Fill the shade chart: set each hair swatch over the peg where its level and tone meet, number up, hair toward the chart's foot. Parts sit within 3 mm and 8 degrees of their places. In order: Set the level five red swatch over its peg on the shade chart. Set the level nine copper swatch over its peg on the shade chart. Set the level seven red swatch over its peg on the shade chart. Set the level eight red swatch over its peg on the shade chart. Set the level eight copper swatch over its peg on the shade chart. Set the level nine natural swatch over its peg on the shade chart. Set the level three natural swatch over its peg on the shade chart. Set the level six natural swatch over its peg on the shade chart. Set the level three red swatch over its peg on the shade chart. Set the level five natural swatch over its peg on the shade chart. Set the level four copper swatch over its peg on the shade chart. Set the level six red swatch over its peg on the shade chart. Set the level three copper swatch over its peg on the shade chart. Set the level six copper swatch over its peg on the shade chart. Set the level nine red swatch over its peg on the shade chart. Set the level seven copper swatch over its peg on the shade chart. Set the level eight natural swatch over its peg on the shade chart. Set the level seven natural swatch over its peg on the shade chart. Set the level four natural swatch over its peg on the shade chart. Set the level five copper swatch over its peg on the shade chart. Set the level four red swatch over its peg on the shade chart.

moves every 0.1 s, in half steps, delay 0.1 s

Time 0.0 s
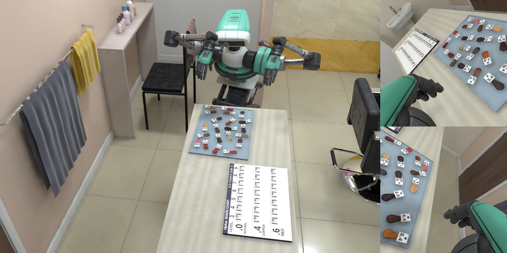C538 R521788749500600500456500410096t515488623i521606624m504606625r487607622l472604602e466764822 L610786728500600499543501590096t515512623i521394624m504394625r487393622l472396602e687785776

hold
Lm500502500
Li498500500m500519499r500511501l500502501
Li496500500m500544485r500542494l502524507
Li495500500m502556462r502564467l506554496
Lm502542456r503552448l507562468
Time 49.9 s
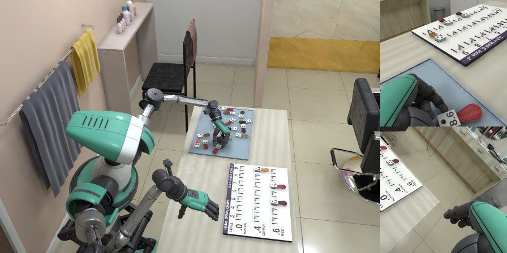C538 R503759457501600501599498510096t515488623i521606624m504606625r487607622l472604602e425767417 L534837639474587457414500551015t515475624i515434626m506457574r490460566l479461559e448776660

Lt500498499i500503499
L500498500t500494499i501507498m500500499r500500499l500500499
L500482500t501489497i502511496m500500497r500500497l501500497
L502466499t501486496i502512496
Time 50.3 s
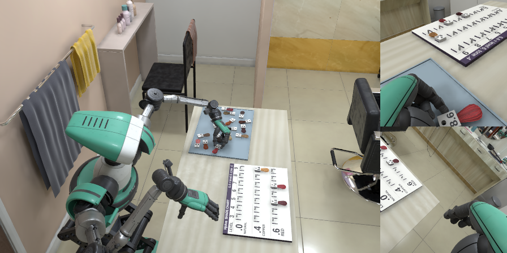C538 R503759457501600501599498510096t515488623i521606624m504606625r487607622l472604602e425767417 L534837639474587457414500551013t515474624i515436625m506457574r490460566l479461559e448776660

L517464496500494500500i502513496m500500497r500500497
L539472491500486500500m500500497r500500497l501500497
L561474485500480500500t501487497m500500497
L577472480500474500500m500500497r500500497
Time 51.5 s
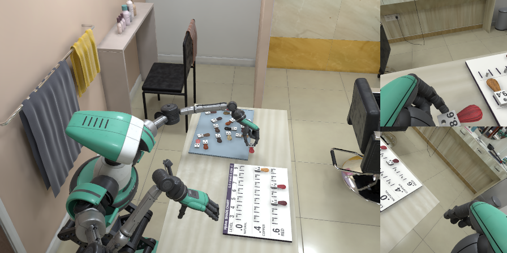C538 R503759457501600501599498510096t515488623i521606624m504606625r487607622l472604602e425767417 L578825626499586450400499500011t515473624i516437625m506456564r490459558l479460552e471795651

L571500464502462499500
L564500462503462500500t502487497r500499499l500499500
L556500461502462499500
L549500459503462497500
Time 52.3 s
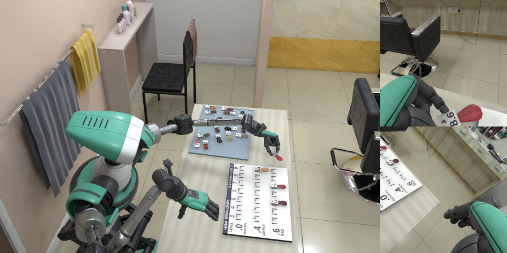C538 R503759457501600501599498510096t515488623i521606624m504606625r487607622l472604602e425767417 L603825609526586457415499447012t516473624i516437625m506455563r490458556l478458551e487799635

L510500453501464502500
L501500452501462502500
L496498451502462499500
L490500448500464500500
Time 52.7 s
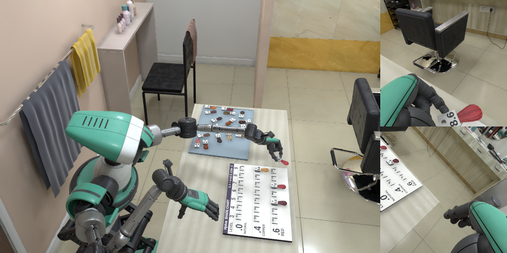C538 R503759457501600501599498510096t515488623i521606624m504606625r487607622l472604602e425767417 L606825599537587466433499426012t516473624i516437625m506455563r490458556l478458551e493799627

L485500448500464500500
L480502449500462500500
L479508450501464502500
L477514451501468502500
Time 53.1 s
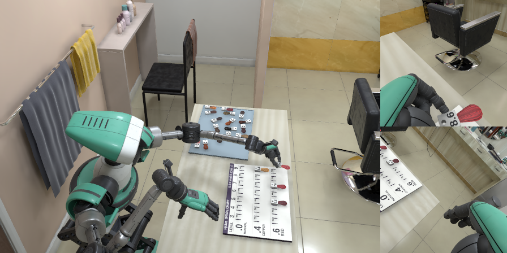C538 R503759457501600501599498510096t515488623i521606624m504606625r487607622l472604602e425767417 L603825588545586478456500410012t516473624i516437625m506455563r490458556l478458551e497800618

L477518457500472500500
L480518464500474500500e513502463
L485516473501480502500
L490510482501488502500
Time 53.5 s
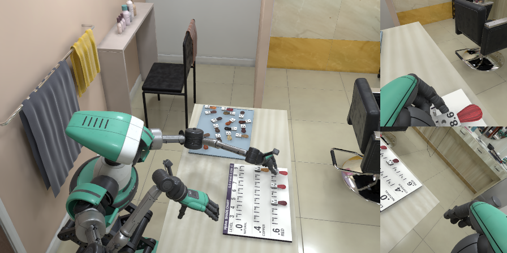C538 R503759457501600501599498510096t515488623i521606624m504606625r487607622l472604602e425767417 L599828579549586489477500403012t516473624i516437625m506455563r490458556l478458551e500801609

L494506490498494501500
L496504495498496501500
hold
hold
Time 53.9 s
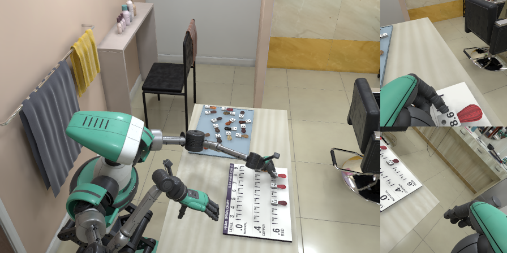C538 R503759457501600501599498510096t515488623i521606624m504606625r487607622l472604602e425767417 L597830577549587492484500401012t516473624i516437625m506455563r490458556l478458551e501802605

hold
L498504504499502496500
L497510505498504491500
L498512504499504493500
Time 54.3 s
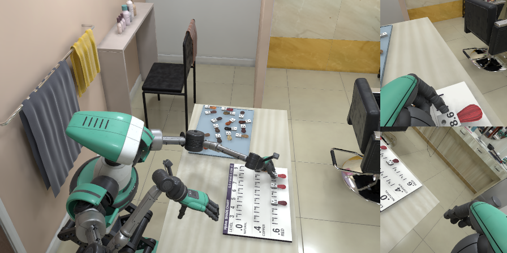C538 R503759456501600501599498510096t515488623i521606624m504606625r487607622l472604602e425767417 L597831577551586491483500401012t516473624i516437625m506455563r490458556l478458551e501802606

L498514501
L499518498
L499518498
L499512498
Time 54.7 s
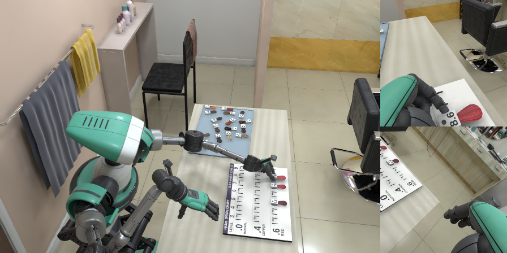C538 R503759457501600501599498510096t515488623i521606624m504606625r487607622l472604602e425767417 L597834577553584490482500402012t516473624i516437625m506455563r490458556l478458551e500805608

L500506500
L500502503
L500500506
hold
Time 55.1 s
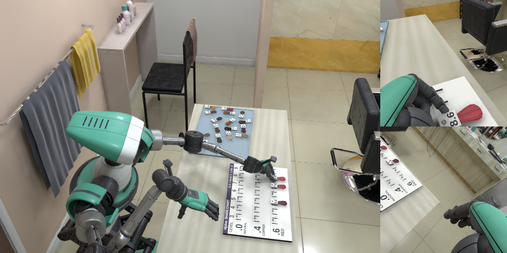C538 R503759457501600501599498510096t515488623i521606624m504606625r487607622l472604602e425767417 L597836577553584490482500402012t516473624i516437625m506455563r490458556l478458551e500805608

Li501511497r500499499
hold
hold
L500500500t501493499i501506499
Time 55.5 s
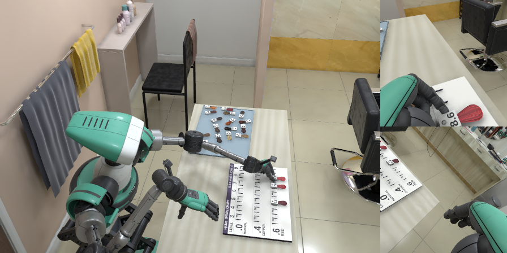C538 R503759456501600501599498510096t515488623i521606624m504606625r487607622l472604602e425767417 L597836577553584490482500402012t516473624i516437625m506455563r490457556l478458551e499805609

Lt501500500i501500500r500501500
Lt500501500i500499500
Lt500502500i500498500
Lt500502500i500498500
Lt500503500i500497500
Lt499508500i499491500m500501504r500501502l500502502
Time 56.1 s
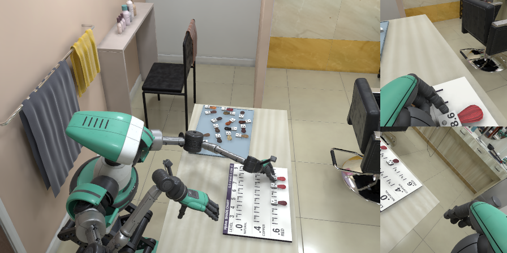C538 R503759457501600501599498510096t515488623i521606624m504606625r487607622l472604602e425767417 L597836578553584490482500402016t516476625i516435626m506455563r490458556l478458551e499805609

L500498500t499512500i500489500m500502507r500501506l500501503
L499482498t498512499i499490500m500501509r500501505l501502506
L498466501i500494500l500500504
L491462518t500499500m500499505r500500502l500500502
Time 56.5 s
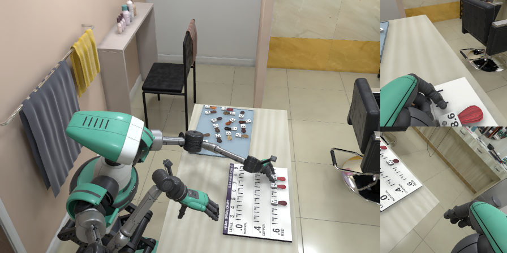C538 R503759457501600501599498510096t515488623i521606624m504606625r487607622l472604602e425767417 L597835578553585490482500402030t515486624i516424626m506457569r490459561l478460554e500805609

L481468537t500496501i499500500r500500502l500500502
L471470559e479488562
L464472575498500501500t500497500i500501500r500500502
L457482586r500500502l500500501
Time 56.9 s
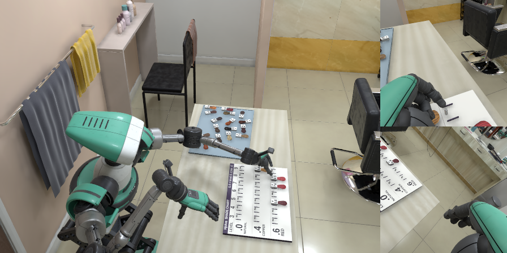C538 R503759456501600501599498510096t515488623i521606624m504606625r487607622l472604602e425767417 L593827585553584490482500402031t515485625i515423626m506456574r490459563l478460558e497803617

L452492592r500500502
L452496595r500500502
L452498595
L452500595500502503500l501501501
